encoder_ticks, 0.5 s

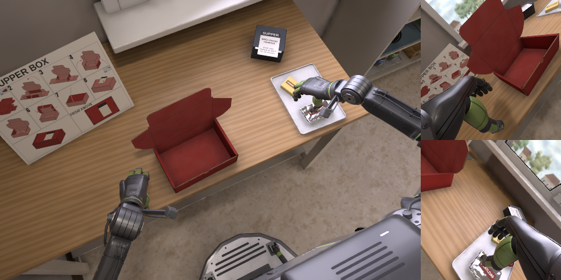R joints 37 68 -47 98 67 -49 7, 499 -359 897, 0 0 -100, 95 33 -1, 51, tips 15 14 125, 21 80 126, 4 79 125, -12 80 122, -27 81 109. L joints 18 57 -29 125 42 -65 28, 433 236 918, 6 -1 -100, -94 33 -6, 73, tips 15 -3 124, 21 -90 125, 4 -91 125, -12 -91 122, -27 -91 109. Torso joints 464. Base. Camera 148 166 1885, 34 -17 -92, -42 -91 1
2472,2819,1511,3163,2815,1495,2122,51,15,14,125,21,80,126,4,79,125,-12,80,122,-27,81,109,2257,2701,1716,3471,2520,1303,2368,73,15,-3,124,21,-90,125,4,-91,125,-12,-91,122,-27,-91,109,464,0,0,2048

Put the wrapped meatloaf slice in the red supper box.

2428,2877,1537,3133,2740,1519,2303,51,15,14,125,21,80,126,3,79,125,-12,80,122,-27,82,109,2249,2705,1721,3477,2510,1299,2387,72,15,-3,124,21,-90,125,4,-91,125,-12,-92,122,-28,-92,108,463,0,0,2048
